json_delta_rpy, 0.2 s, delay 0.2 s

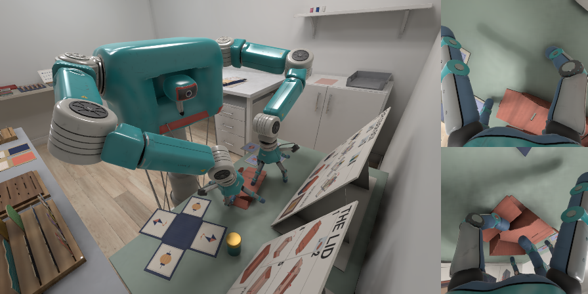R 395 -4 22, -17 44 -88, -31 83 47, 23, tips 0 -19 113, 96 0 109, 0 17 111, -94 0 110. L 404 178 16, 3 21 -98, 100 -9 1, 114, tips 0 64 123, 94 0 110, 0 -64 123, -97 0 108. Base. Camera 760 -350 508, -67 53 -52, 65 76 -5

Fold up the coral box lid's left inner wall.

{"right": {"position": {"x": 3.7, "y": -9.1, "z": 2.9}, "rotation": {"roll": -0.7, "pitch": -0.3, "yaw": 0.0}, "grip": 0.29, "thumb": {"thumb_x": 0.0, "thumb_y": -4.0, "thumb_z": -1.5}, "middle": {"middle_x": 0.0, "middle_y": 3.7, "middle_z": 0.0}}}
